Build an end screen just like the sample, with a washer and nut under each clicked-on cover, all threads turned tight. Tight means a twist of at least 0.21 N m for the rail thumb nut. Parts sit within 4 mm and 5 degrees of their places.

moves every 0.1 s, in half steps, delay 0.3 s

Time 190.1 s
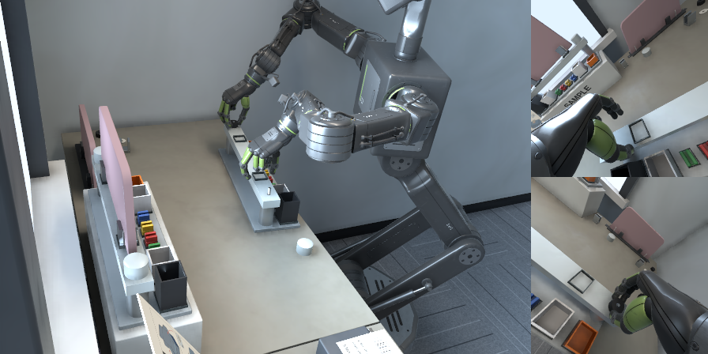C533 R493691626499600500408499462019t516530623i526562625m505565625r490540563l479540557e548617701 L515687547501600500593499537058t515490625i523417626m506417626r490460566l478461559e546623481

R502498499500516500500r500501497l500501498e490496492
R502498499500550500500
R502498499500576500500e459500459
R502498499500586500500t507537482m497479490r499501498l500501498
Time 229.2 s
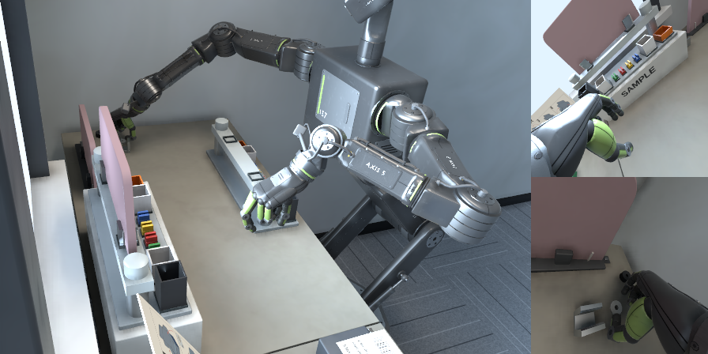C533 R399719631499600500407499538023t516520607i517574607m506543574r490540566l479539559e481634657 L517669467500600499595500531051t515486624i524420625m506420625r490459566l479461560e608635439

R503514501
R504526502
R503518501
R502506499
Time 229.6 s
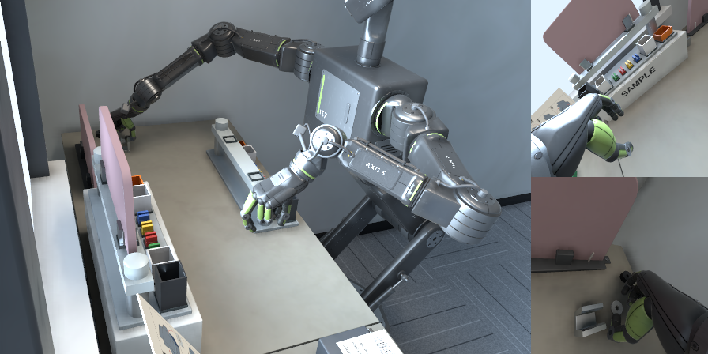C533 R399719631499600500408499538023t516520607i517574607m506543574r490540566l479539559e481634657 L517669467500600499595500531051t515486624i524420625m506420625r490459566l479461560e608635439

R502498499
hold
Rt501505500i500496501
hold
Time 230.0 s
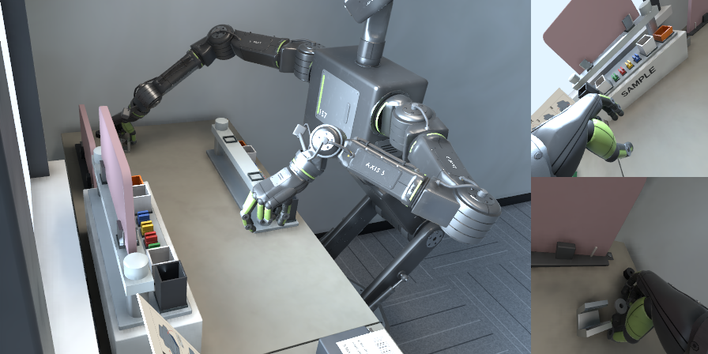C533 R399723631499600500407499538023t516520607i517574607m506543574r490540566l479539559e480636656 L517669467500600499595500531051t515486624i524420625m506420625r490459566l479461560e608635439

Ri500495500
Rt500502500i501495500
Ri501495500
Rt500501500i501495500
Rt500502500i500495500
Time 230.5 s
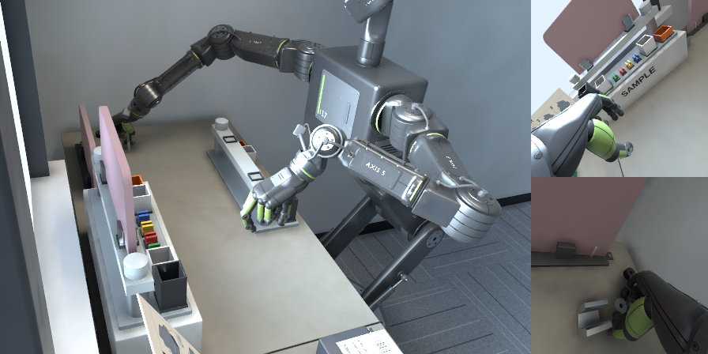C533 R399723631499600500407499538016t517525607i517569608m506543574r490540566l479539559e480636656 L517669467500600499595500531051t515486624i524420625m506420625r490459566l479461560e608635439

Rt500503500i500495500
Rt500500499i500499500
Rt500502498i500497498m500500499r500500499l500500499
Rt500504498i501496497m500500497r500500497l501500497
